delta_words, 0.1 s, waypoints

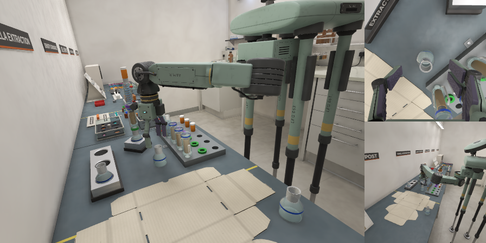R -127 307 642, 0 100 0, 37 0 93, 90. Base. Camera 1200, -3 36 93, 100 8 0

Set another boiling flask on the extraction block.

R right 3 down 25 near 1 ccw 1 close 42 B500500500
